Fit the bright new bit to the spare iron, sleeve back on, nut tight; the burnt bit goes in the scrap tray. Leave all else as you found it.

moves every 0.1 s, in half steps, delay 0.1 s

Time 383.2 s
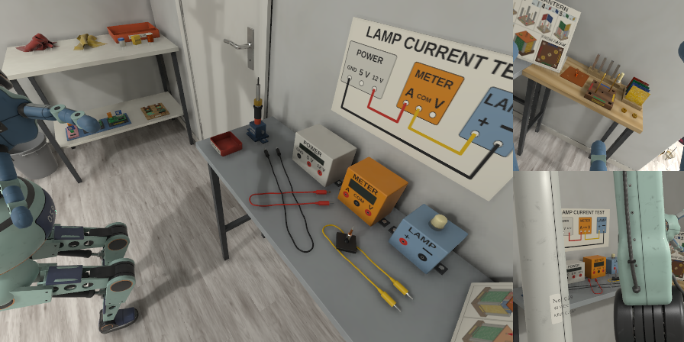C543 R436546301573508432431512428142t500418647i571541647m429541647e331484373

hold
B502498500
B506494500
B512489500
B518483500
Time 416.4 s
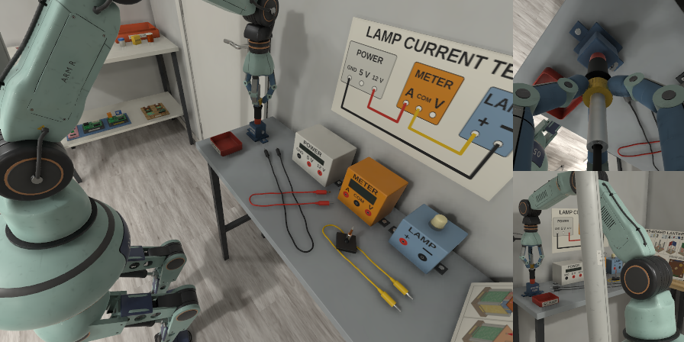C543 R502596438500600500578500437020t500482646i515509646m484508646e442507379

R500498500500392500500
R500498500500392500500
R500498500499394498500
R499498498499394498500
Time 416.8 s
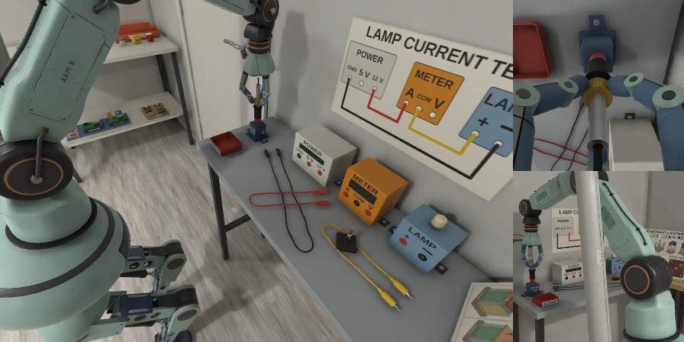C543 R502596438500600501597500523020t500482646i515509646m484508646e442507379

R499498498500394500500
R502498499500392500500
R502498499499392498500
R500498500499394498500
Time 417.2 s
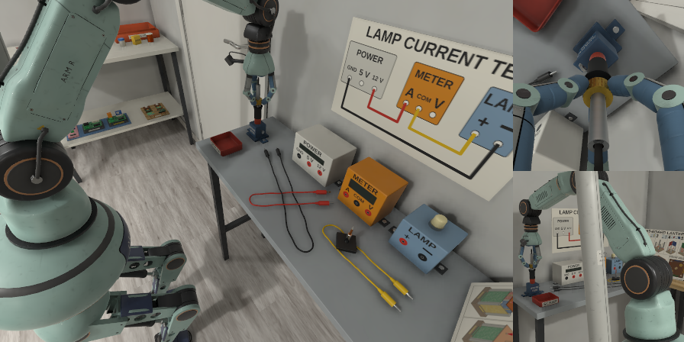C543 R502596438500600500560500580020t500482646i515509646m484508646e442507379

R502498499500392500500
R502498499500392500500
R502498499499394498500
R502498499499392498500
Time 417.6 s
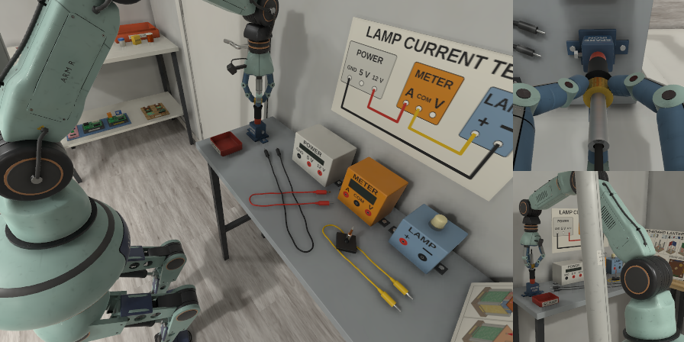C543 R502596438500600500475500597020t500482646i515509646m484509646e442507379

R502498499500394500500
R502498499500394500500
R502498499499394498500
R500498500501392497500i483488489m521490488
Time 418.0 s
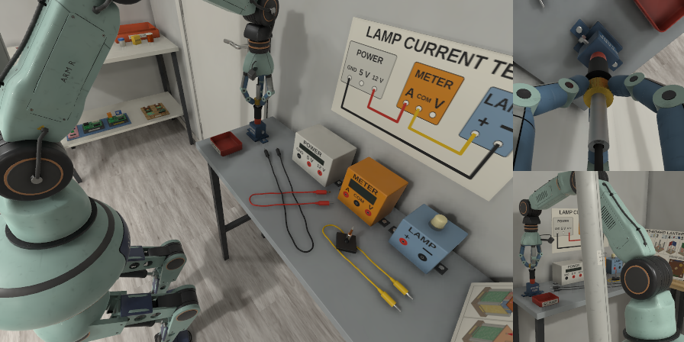C543 R502595437500600500413500550020t500482645i515510646m484509646e442507379

R500498500500392500500
R502498499500392500500
R501498502499394498500
R500498500499402498500
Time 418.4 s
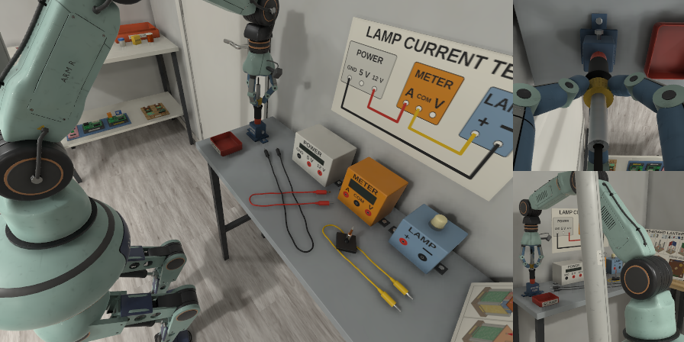C543 R502595438500600500404500472020t500482646i515509646m484509646e442507379

R500498500500438500500
R500498500500476500500
Rt500512495i485490492m518491491
Rt500509496i488491494m515493493
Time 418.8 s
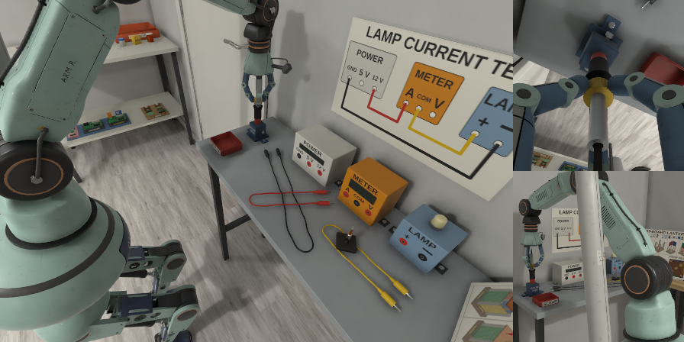C543 R502595437500600500416500446020t500482646i515509646m484509646e442507379

hold
Ri488491493
Ri487491493
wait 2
R500498500500506500500t500505498i493495497m508496497
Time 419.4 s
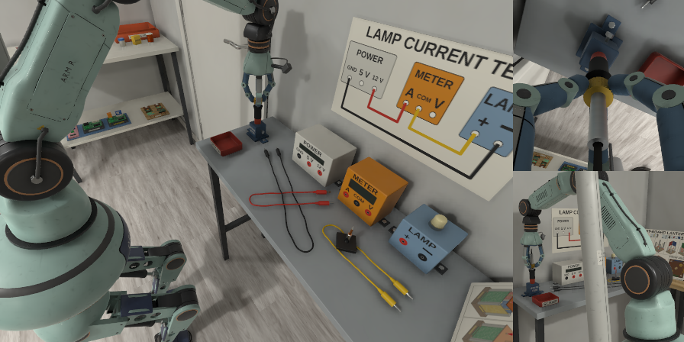C543 R502595438500600500416500446021t500482646i516509646m484509647e442507379

R500498500500518500500t500501500i499500500m501500500
R500498500500552500500t500498500i502501500m498501500
R500500500501586502500t500496500i503502500m496502500
R500500500501602502500t500493499i505503499m493503499
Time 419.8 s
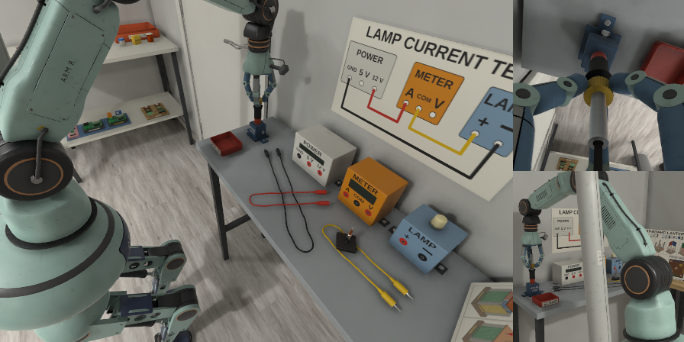C543 R502595438500600500404500472025t500480646i518510647m483511647e442507379

R500500500500606500500t500494500i505503500
R500500500500606500500t500497500m496502500
R500500500500606500500m499501500
R500500500500604500500
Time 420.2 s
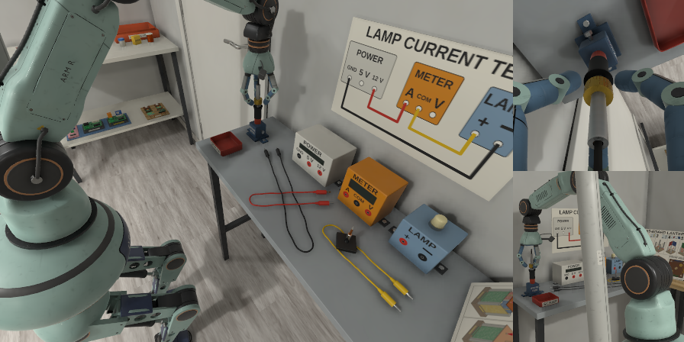C543 R502595438500600500412499548036t500474646i522513647m477513647e442507379

R500500500501606502500
R500500500501606502500
R500502500500606500500
R500500500500606500500t500499501
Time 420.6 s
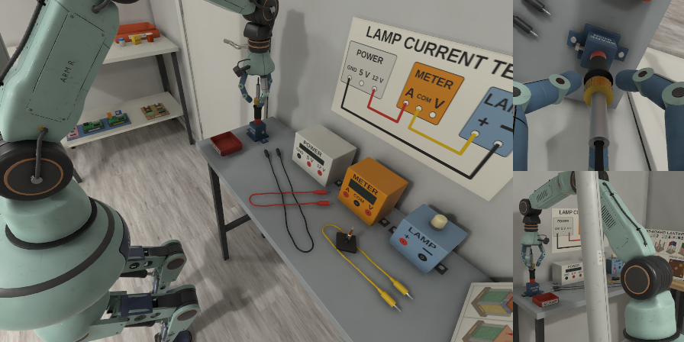C543 R502595438500600501472499596036t500474646i523513647m477513647e442507379

R500500500501606502500
R500500500501606502500
R500500500501606502500
R500500500500604500500
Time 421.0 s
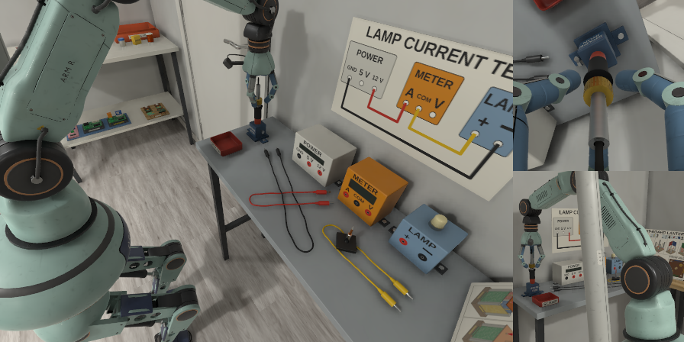C543 R502595438500600501558500582037t500473647i523513647m477513647e442507379

R500500500500606500500
R500500500501606502500
R500500500501604502500
R500500500500606500500
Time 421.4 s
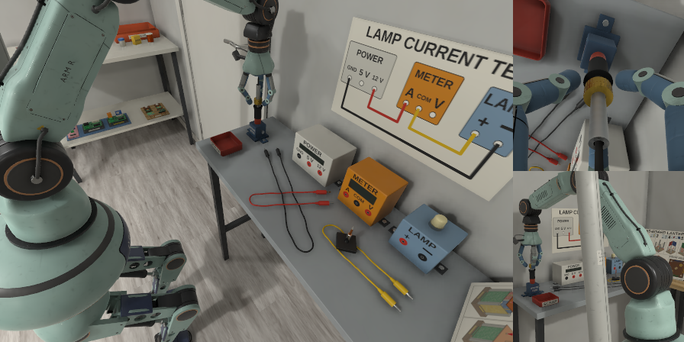C543 R502595438499600500596500526037t500473647i523513647m477513647e442507379

R500500500500606500500
R500500500501606502500
R500500500501606502500
R500500500500606500500
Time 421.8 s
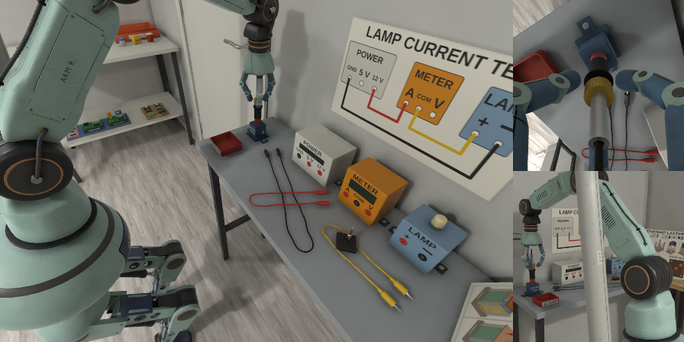C543 R502595438499600501581501441037t500473647i523513647m477513647e442507379

R500500500500604500500
R500500500500606500500
R500500500500606500500
R500500500500606500500
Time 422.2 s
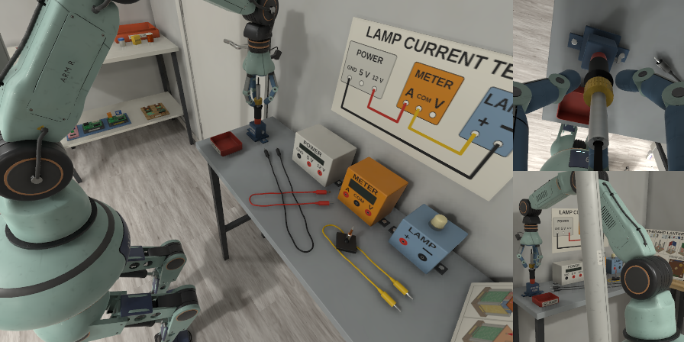C543 R502595438500600500525500403037t500473647i523513647m477513647e442507379

R500500500501600502500
R500500500501562502500
R500500500500522500500
hold
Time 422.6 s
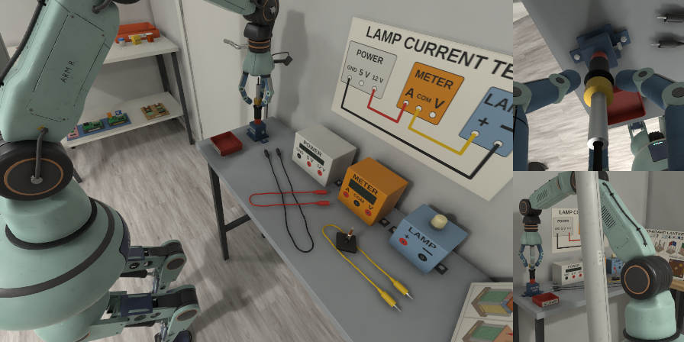C543 R502595438499600501468500405037t500473647i523513647m477513647e442507379

hold
Rt500506500i496498500m504497500
hold
Rt500506500i495498500m504497500
Rt500506500i495498500m505498500
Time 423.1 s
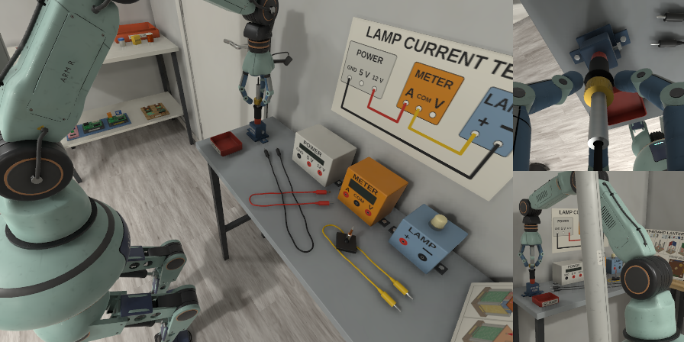C543 R502595438500600501468500405029t500478647i520511647m480511647e442507379

Rt500506500i496497500m505498500
Rt500506500i496497500m505498500
Rt500503499i499499499m501499499
Rt500508495i491495495m508495495
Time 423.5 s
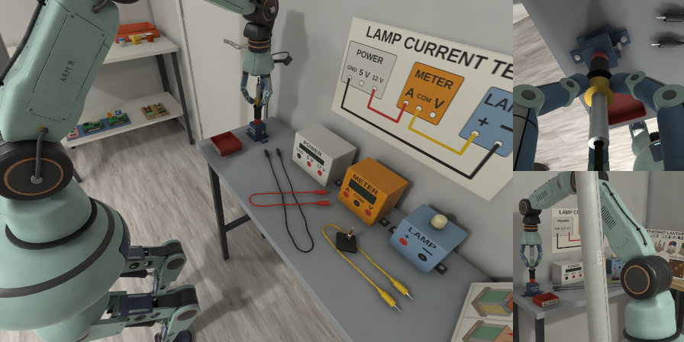C543 R502595438500600501469500405023t500482648i517510647m483510647e442507379

Rt500514492i483490490m516491490
Rt500518491i479488488m520488488
R500498500500494500500
R499498498500456500500
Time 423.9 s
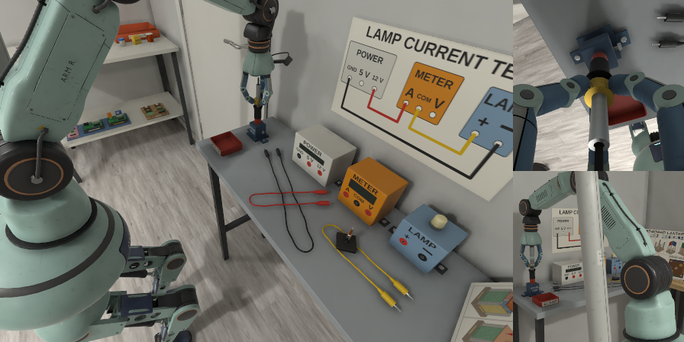C543 R502595438500600501470500405020t500483646i516510646m484509646e442507379

R499498498500416500500
R499498498499396498500m520490489
R500498500499394498500
R500498500500392500500
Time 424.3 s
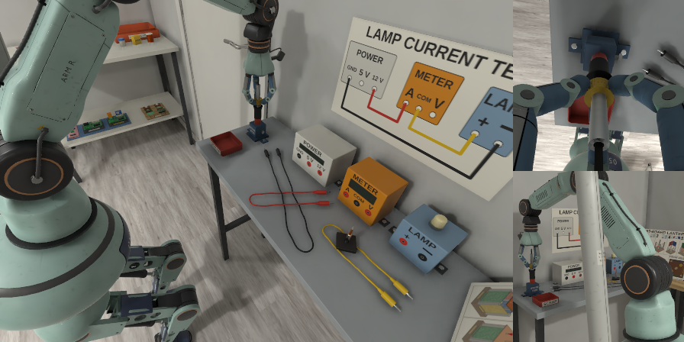C543 R502595438500600500539500408020t500483647i515510646m484509646e442507379

R499498498500392500500
R501498497499394498500
R502498499499394498500
R502498499500394500500
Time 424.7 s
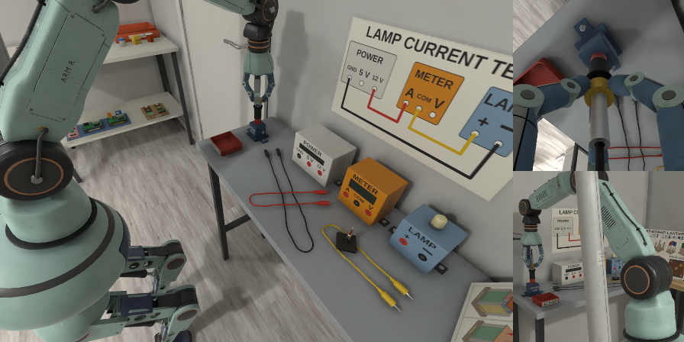C543 R502595438500600500589500454020t500483647i516510646m484509646e442507379

R502498499500394500500
R502498499500394500500
R502498499501394497500
R502500499501392497500
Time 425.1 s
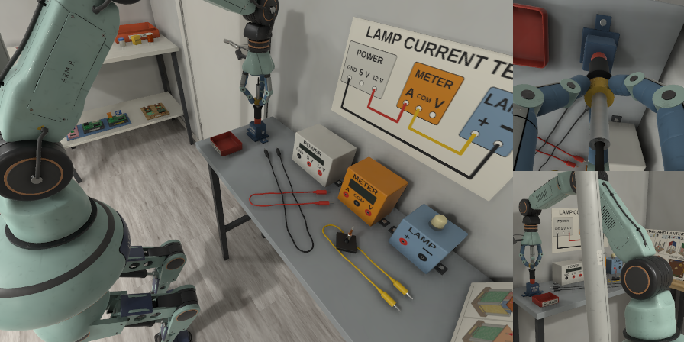C543 R502595437500600500591500541020t500483647i516509646m484509646e442507379

R503498501499392498500
R501498502500394500500
R501500502500394500500
R501500502499392498500
